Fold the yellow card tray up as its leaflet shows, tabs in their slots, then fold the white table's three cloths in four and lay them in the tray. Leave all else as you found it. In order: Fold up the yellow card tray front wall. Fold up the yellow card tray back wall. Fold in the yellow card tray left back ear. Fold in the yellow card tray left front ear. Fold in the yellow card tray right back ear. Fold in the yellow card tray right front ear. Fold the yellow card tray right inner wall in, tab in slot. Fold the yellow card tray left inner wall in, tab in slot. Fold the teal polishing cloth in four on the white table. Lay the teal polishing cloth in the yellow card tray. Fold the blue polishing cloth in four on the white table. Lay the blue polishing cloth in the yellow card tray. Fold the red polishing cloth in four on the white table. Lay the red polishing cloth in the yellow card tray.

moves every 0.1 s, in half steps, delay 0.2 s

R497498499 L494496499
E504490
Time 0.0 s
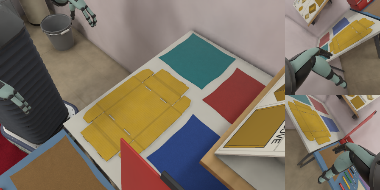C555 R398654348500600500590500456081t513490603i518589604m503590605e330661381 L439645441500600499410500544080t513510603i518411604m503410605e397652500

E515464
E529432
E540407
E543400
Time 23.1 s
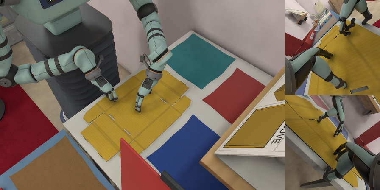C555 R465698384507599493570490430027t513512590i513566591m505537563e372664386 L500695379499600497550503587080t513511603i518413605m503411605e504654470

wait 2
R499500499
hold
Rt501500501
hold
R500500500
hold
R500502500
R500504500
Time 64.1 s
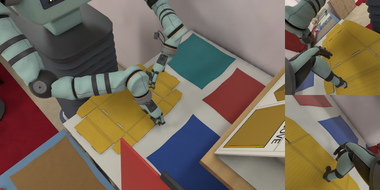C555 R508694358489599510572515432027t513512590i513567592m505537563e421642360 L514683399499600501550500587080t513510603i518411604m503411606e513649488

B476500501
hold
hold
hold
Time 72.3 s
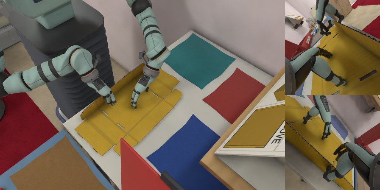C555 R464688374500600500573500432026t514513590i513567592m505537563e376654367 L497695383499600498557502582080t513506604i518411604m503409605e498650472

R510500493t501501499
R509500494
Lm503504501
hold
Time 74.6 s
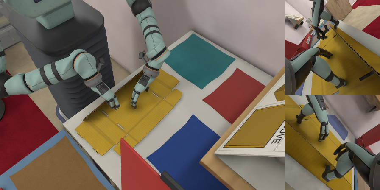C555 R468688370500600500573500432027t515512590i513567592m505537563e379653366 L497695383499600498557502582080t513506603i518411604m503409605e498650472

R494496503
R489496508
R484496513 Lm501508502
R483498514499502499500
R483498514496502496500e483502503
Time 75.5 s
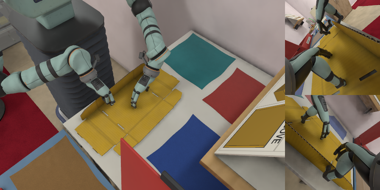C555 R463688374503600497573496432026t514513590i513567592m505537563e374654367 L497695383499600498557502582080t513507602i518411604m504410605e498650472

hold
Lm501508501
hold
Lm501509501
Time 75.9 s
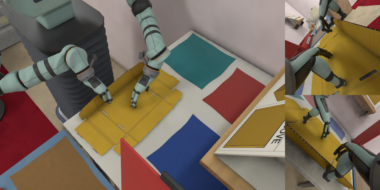C555 R461688375506600494573492432027t514512590i513567592m505537563e371654368 L497695383499600498557502582080t513507602i518411604m503410605e498650472

Rt501499500
R501498501 Lm501509502
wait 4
Rt500501500
hold
Rt501501500
Rt500501499
hold
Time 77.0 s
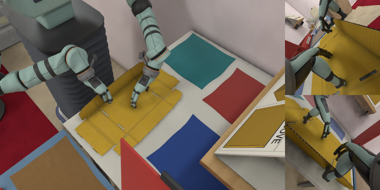C555 R461688376506600494573492432028t515512591i513567592m505537563e372654368 L497695383499600498557502582080t513507602i518411604m503410605e498650472

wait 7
Rt500499500 Lm502510502
Lm502510503
hold
hold
Lt500503501
Lt500504501
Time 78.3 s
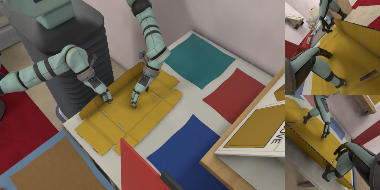C555 R461688375506600494573492432028t515511590i513567592m505537563e372654368 L497695383499600497557503582080t513506603i518411604m504410606e498650472

Lm501509501
Lt500502499
Rt500501500
hold
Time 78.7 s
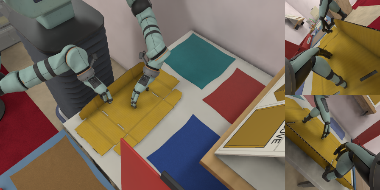C555 R461688375506600494573492432028t515511590i513567592m505537563e372654368 L497695383499600497557503582080t513510603i518411604m504411606e497650472

hold
R494500506496500496500
R489504511492500491500t499500500 Lt500499500
R487506513492500491500 Lt500498501
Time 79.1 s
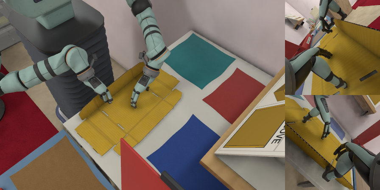C555 R461688376506600494573491432027t515512591i513567592m505537563e372655368 L497695383499600497557503582080t513511603i518411604m504411605e497650472

R489504511492500491500 Lt500497501
R490504510492500491500t499500500 Lt500496501
R490506510493500493500t499500500 Lt500496501m501508501
Lt500496501
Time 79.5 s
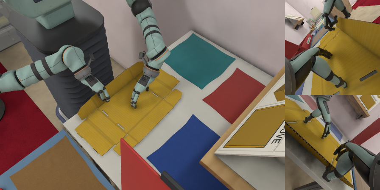C555 R459690378513598487572482433027t514512591i513567592m505537563e368655370 L497695383499600497557503582080t513509603i518411604m503410605e497650472

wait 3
Lt501496500
Lt501498500
hold
hold
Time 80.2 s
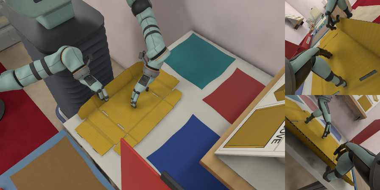C555 R458690378515598485571479433027t513512591i513567592m505537563e366655370 L497695383499600498557502582080t513508603i518411604m503410605e498650472

R506494497504500504500 Lm501509502
R513488490508500509500 L500510506
R516488487511500511500
R516488485513500513500
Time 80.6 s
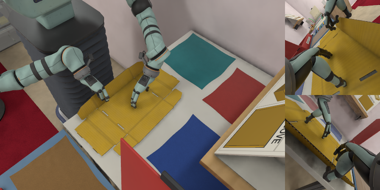C555 R459690378513598487572482433027t513512591i513567592m505537563e367655370 L497695383499600498557502582080t513508603i518411604m503410605e498650472

R519490482513500513500e530492485 L500512506m502509502
R521492482511500511500 Lt501498500
R520494483508500509500
R520498483506500506500
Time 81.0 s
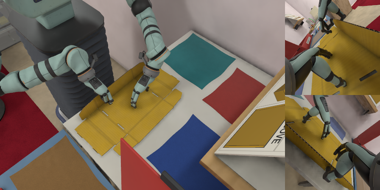C555 R462688374504600497573495432028t513511591i513567592m505537563e372654368 L497695383499600498557502582080t513508603i518411604m503410605e498650472

R520498483503500503500
R519500485t499502499
R517504483
R517506483
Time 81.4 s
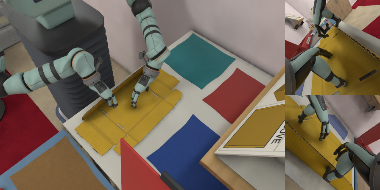C555 R466688371500600500573500432029t513511591i513567592m505537563e377653366 L497695383499600498557502582080t513508603i518411604m504410605e497650472

R514508486t499503499
R513510487t500503499 Lm501510502
R510508490
R509508492t500503499
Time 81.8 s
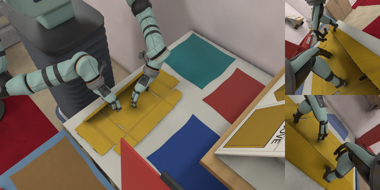C555 R470690368500600500573500432028t513511591i513567592m505537563e380652365 L497695383499600498557502582080t513508603i518411604m503410605e497650472

R507508493t500503499 Lm503510502
R506508494
R506508494
Lt502499500
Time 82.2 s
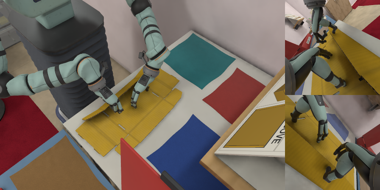C555 R471691367500600501573500432028t512511591i513567592m505537563e381652365 L497695383499600498557502582080t512507603i518411604m502410605e497650472

R503508494 Lm504509502
Rt501504499
hold
Rt502504499 Lm504509502
Lt502499500
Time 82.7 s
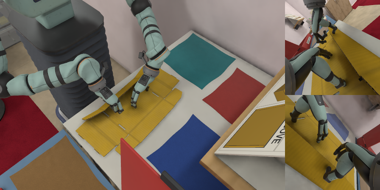C555 R471691367500600501573501432028t512511590i513567592m505537563e382652365 L497695383499600497557503582080t513507602i518411604m502411605e497650472

Lm504508502
R504506496 Lt502499501
R501502499 Lm505508502
R499498501
R494494506
R490488510e492500497 Lm504507501
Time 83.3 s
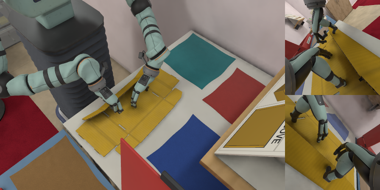C555 R471691367500600501573501432027t513512590i513567592m505537563e381652365 L497695383499600497557503582080t514507603i518411604m503412606e497650472

R484486513 Lt500499500m503506501
R480488517t501500500
R480490520 Lt499499500m502505502
R480494520t499499501
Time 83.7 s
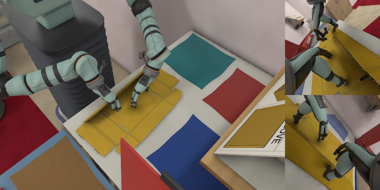C555 R469689369500600500573500432025t514515590i513567592m505537563e379652365 L497695383499600498557503582080t515507603i518411604m505412605e498650472

R480496520497500497500t499499501 Lt498499500
R481498518496500496500t499499501
R481500515492500494500t499499500 L499514504m502505501
R484500513492500491500 Lt498499500
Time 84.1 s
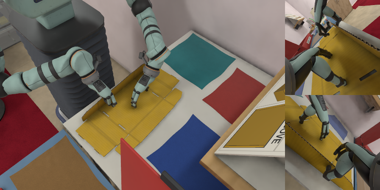C555 R464688373501600499573499432025t514514590i513567592m505537563e376654367 L497695383499600497557503582080t515507603i518411604m504411606e498650472

R491500508t500499500 Lm501504501
Lt497499500
hold
hold
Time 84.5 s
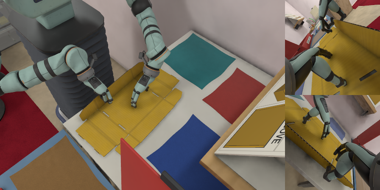C555 R461688375506600495573492432027t513513590i513567592m505537563e372655369 L497695383499600498557502582080t514507603i518411604m504411605e498650472

Lm501503502
hold
Lt497499500
hold
Lt496499500m501502501
Rt500501500i500499500
R503500506497500497500t500503500i500497500m500500499 L499504504
R504500516494500494500t500501500i500499500m500500499 L500494503
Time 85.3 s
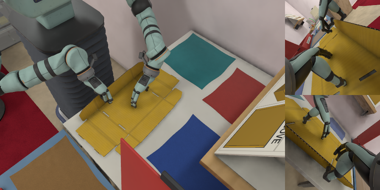C555 R461688375506600495573492432027t513512591i513567592m505537563e372655369 L497695383499600498557503582080t514507603i518411604m504411605e498650472

R504498521493498493500t500503499i500497499 L500482503t500502500m501502501
R503498523493498493500t501507499i501493498m500500498 L499472504t502504500
R503500523493500493500t501513497i502487496m500500497 L506472506501492499500m499498499
R504500521493500493500t500500501i500499501m500500501 L513476507504480499500
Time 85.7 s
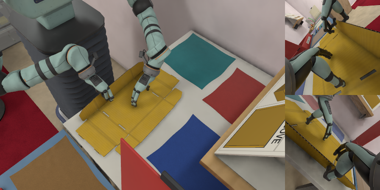C555 R463688378510599491573486433023t513515590i513564591m505537562e372656370 L497693383499600499557501582080t511507603i518411604m504413606e498650472

R505500520493498493500t500497501e504500501 L517478509504474499500e501502510
R505500520492498491500t500496501i499505502 L520478509504474499500e501502510
R504498518493500490500 L521478507504472499500e504500507
R503500520494500491500i500499500 L520478509506472497500
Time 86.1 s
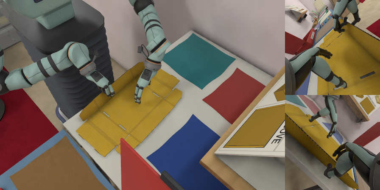C555 R464689382515598485572479434018t514518590i514560591m505537562e372657372 L500688385500600502544498590080t512510603i518411604m504411605e500649475

R504500521493498493500t500502500i500497500 L518478510506474497500
R504500521493498493500t501506499i501493498m500500498 L520478509504474499500
R501500513t500501500i500499500m500500501 L520478509504472499500
Ri500502500m500500501 L518478507504472499500
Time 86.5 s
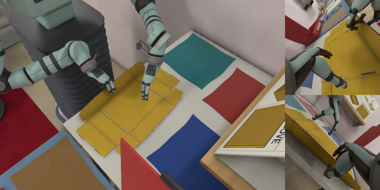C555 R465689386522596480571471436016t514519590i514559591m505537562e373658375 L505683387501600506525494597080t513510603i518411604m504411605e501649477

L517480503506472497500
R499498501 L516486499507470499500
L514488497507470502500
L514488497506470503500
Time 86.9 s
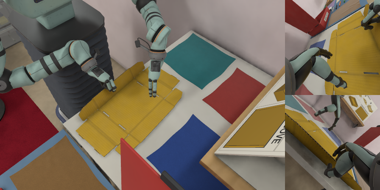C555 R466689387523595480571469436016t514520590i514560591m505537563e373659376 L510679388500599510503490599080t513510603i518411604m504411605e502648477

L516488496506468500500
L514488497506468500500
L514488497506468500500
L516488496506470500500
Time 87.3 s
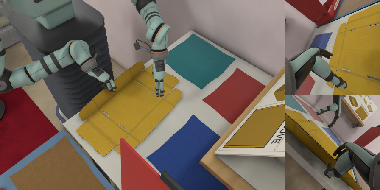C555 R466689387523595480571470436016t514520590i514560591m505537563e373659376 L513677387496599514479485597080t513510603i518411604m503411605e502647474

L514488497507470502500
L516490499507470502500
L510492499504480499500
L503494500501492499500
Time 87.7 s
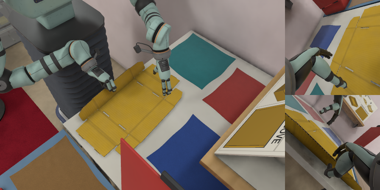C555 R466689387523595480571470436016t514519590i514560591m505537563e373659376 L517675386490598518457480588080t513510603i518411604m503411605e501647470

L499496501
hold
hold
hold
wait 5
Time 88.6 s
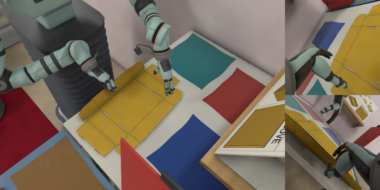C555 R466689387523595480571470436016t514519590i514560591m505537563e373659376 L518675386490598518451479585080t513510603i518411604m503411605e501646468

R497498503t501501500i500499500
Rt500501500
R499500504t500503499i500497499m500500498
R497500506t500504499i500496499m500500497
Rt501505499i501495499
Rt501505499i501496499m500500497
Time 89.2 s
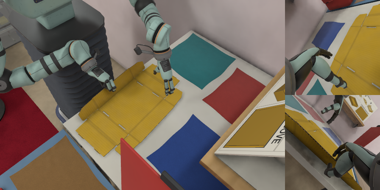C555 R465690388523595480571470436013t514521590i514558591m505537562e373659376 L518675386490598518451479585080t513510603i518411604m503411605e501646468

Rt501504499i501496499m500500497
Rt500504499
Ri500497500m500500497
Rt500503500i500497500
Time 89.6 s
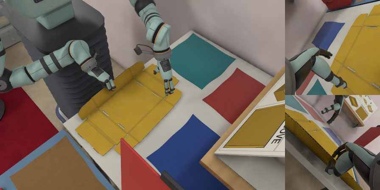C555 R465690388523595480571470436005t515527589i515553589m505537558e373659376 L518675386490598518451479585080t513510603i518411604m503411605e501646468

Rt500503500i500497500m500500498
Rt500503500i500497500m500500498
Rt500504499i500497499m500500498
Rm500500498
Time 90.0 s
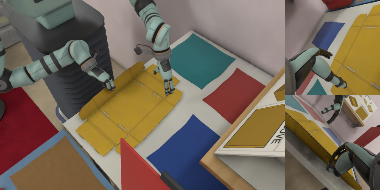C555 R465690388523595480571470436000t515530589i515549589m505537555e373659376 L518675386490598518451479585080t513510603i518411604m504411605e501646468

Rt500503499i500497499m500501498
Rt500503500i500497500
hold
Rt501503499
Rt501504498i501497499
Ri501496499
